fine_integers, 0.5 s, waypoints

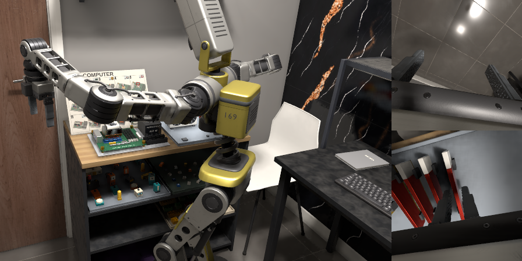R 184 -536 41, -1 0 -100, -77 63 0, 19. L 432 444 332, 0 0 -100, -92 38 0, 110. Base. Camera -401 1227 798, 34 -84 -41, -91 -40 7
18375,-53615,4100,13433,-28356,-55,1907,43191,44376,33208,17473,-26096,-3,11000,0,0,0

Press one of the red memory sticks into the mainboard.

18407,-53628,4155,13350,-28432,112,0,43203,44363,33206,17370,-26172,41,11000,-2,7,2
